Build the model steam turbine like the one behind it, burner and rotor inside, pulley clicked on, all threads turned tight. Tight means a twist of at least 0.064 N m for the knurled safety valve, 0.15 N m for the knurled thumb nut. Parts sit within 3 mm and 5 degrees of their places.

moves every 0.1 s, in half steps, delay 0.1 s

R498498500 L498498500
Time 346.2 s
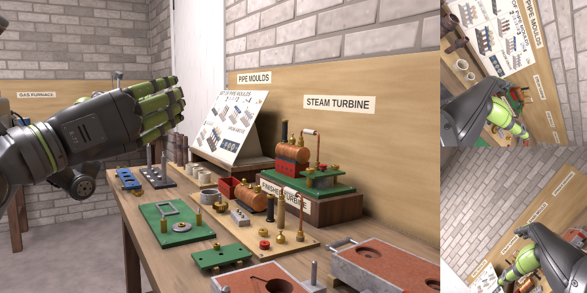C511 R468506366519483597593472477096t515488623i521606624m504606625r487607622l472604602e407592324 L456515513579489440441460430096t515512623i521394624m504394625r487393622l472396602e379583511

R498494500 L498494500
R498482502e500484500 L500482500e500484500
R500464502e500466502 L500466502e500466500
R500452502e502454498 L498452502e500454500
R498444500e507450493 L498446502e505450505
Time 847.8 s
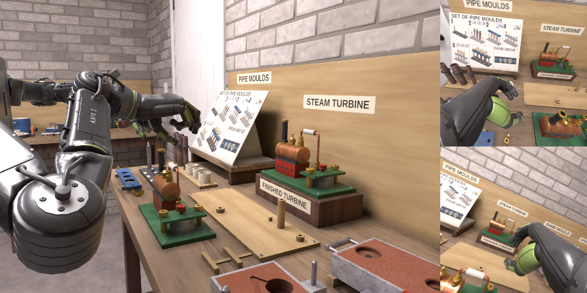C511 R480528427536581547582448526035t515522624i524572625m506572625r490540566l479539559e450539329 L444538501545577454429499429035t515478625i524428625m506428625r490460566l479461560e338507545

R527514407510508533500e447440385 L498498498
R532514413510508533500
R538516418512508532500
R540516416512508532500
R538516414512508532500
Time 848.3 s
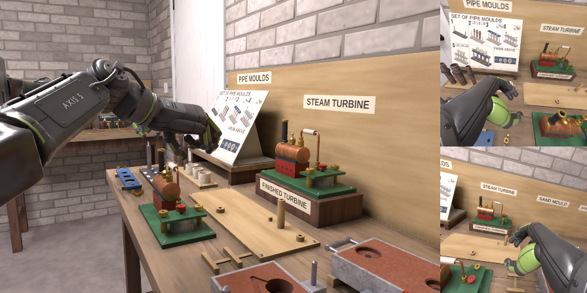C511 R487533405516583553594471517035t515522624i524572625m506572625r490540566l479539559e438524306 L444538501545577454429499429035t515478625i524428625m506428625r490460566l479461560e338506545

R538516414513506530500
R536514418513506528500
R533508423512506522500
R528506433510504517500
R525504443507502513500
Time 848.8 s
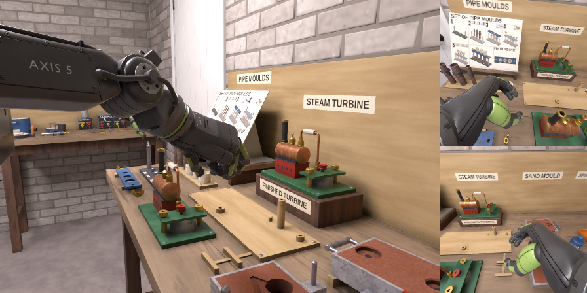C511 R497536384499579562599494510035t515522624i524572625m506572625r490540566l479539559e424495294 L444538501545577454429499429035t515478625i524428625m506428625r490460566l479461560e339506545

R517502460503502508500
R506500481
hold
hold
hold
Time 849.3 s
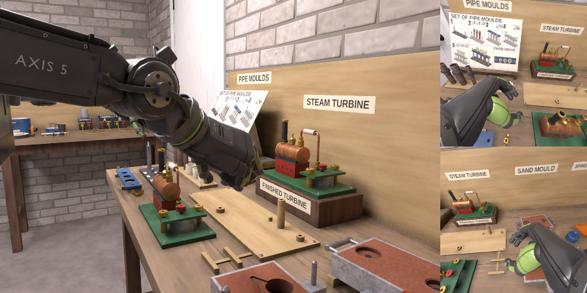C511 R501537376496577564600499508035t515522624i524572625m506572625r490540566l479539559e422489294 L444538501545577454429499429035t515478625i524428625m506428625r490460566l479461560e339506545

hold
hold
R496498504
hold
hold
hold
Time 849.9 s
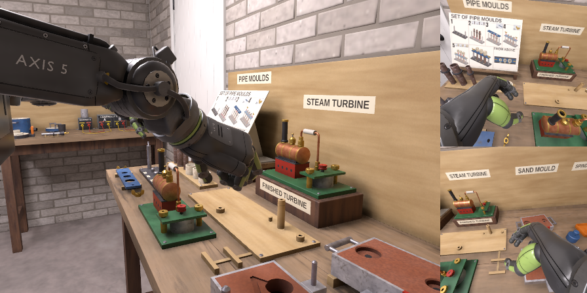C511 R500537377495577564600499509035t515522624i524572625m506572625r490540566l479539559e422489294 L444538501545577454429499429035t515478625i524428625m506428625r490460566l479461560e339506545

R498498500
hold
hold
hold
hold
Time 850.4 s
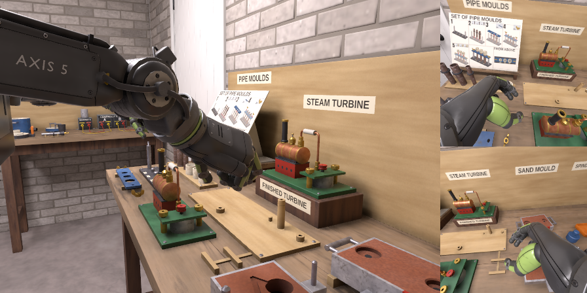C511 R500537377495577564600499509035t515522624i524572625m506572625r490540566l479539559e422489294 L444538501545577454429499429035t515478625i524428625m506428625r490460566l479461560e339506545

hold
hold
hold
hold
hold
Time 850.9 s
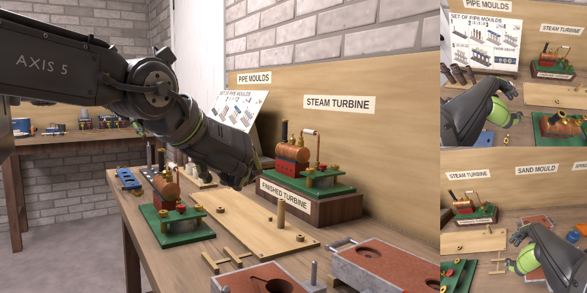C511 R500537377495577564600499509035t515522624i524572625m506572625r490540566l479539559e422489294 L444538501545577454429499429035t515478625i524428625m506428625r490460566l479461560e339506545

done
